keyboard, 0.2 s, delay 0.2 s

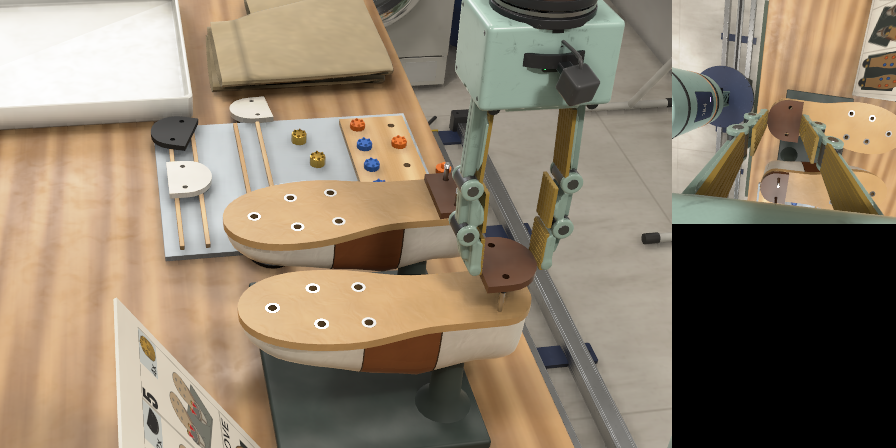R 196 650 807, 2 100 -9, -98 0 -18, 56. Base. Camera 1737, 3 62 79, 100 -5 0

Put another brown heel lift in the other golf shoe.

> f4 x11
